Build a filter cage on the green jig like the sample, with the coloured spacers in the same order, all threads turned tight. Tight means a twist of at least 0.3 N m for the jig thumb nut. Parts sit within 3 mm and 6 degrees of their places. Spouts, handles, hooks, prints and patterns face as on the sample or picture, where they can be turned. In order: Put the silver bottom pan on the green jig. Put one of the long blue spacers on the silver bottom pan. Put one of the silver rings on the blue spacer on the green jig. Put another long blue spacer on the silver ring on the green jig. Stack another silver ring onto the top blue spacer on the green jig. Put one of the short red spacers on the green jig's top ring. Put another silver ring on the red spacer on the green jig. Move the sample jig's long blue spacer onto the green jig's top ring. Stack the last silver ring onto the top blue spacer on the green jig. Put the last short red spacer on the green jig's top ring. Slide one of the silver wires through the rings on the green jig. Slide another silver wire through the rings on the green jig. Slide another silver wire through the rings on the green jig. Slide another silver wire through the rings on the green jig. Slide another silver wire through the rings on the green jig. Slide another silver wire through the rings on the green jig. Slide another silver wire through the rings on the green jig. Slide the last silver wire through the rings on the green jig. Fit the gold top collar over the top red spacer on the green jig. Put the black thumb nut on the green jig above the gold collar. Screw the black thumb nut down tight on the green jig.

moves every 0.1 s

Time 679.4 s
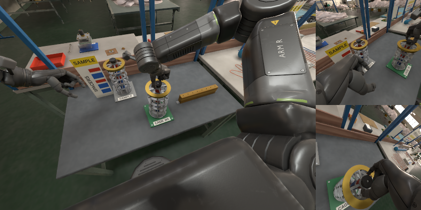C555 R501594354501600500538500593030t515516624i515578626m506544572r490541563l478540556e563518332 L415583330550586492484501401028t515483624i515423625m506456574r490460566l478461560e371570239 E479554

R502498499500443501500r500500502e553503488
R502499499500444501500
R501499499500452500500r500500502l501500501
R501499499500471500500r500499501
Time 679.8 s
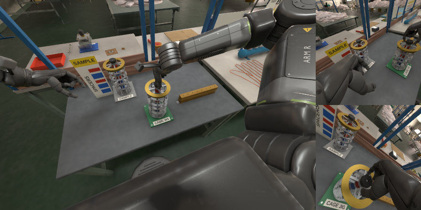C555 R501594354501600499470501595030t515516624i515578626m506544574r490541565l479540558e582520328 L415583331550587493484501401028t515483624i515423625m506456574r490460566l478461560e371570239 E479554

Rr500499501l500500501
R500499500500498501500l500499501
hold
hold
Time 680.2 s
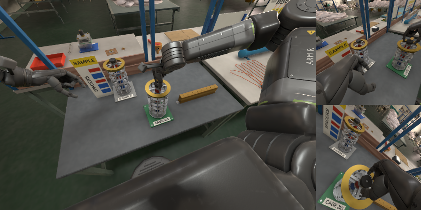C555 R501594354500600500465501594030t515516624i515578626m506544574r490540566l478539559e586522327 L415583331550587492484501401028t515483624i515423625m506456574r490460566l478461560e371570239 E479554

R501499499
hold
hold
R501498499
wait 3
R501499499500501500500t500504500i500495500
